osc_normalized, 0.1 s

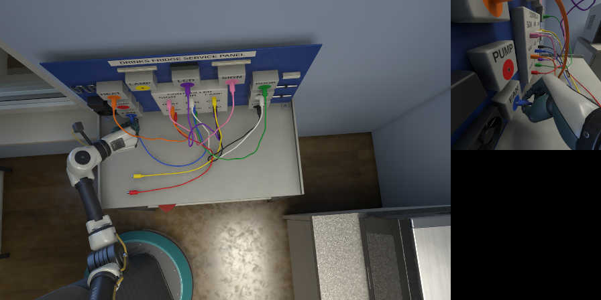R 552 -399 89, 60 -34 -72, -34 -93 16, 0, tips 10 39 122, 16 59 126, 7 45 63, -10 43 56, -22 42 51. Base. Camera 141 -557 1270, 16 -7 -98, -41 -91 0

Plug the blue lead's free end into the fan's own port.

[0.000, 0.000, 0.000, -0.005, -0.013, -0.002, 1.00, 0.000, -0.026, 0.013, -0.006, 0.025, 0.019, 0.000, 0.000, 0.000, 0.000, 0.000, 0.000, 0.000, 0.000, 0.000, 0.000, 0.000, 0.000]
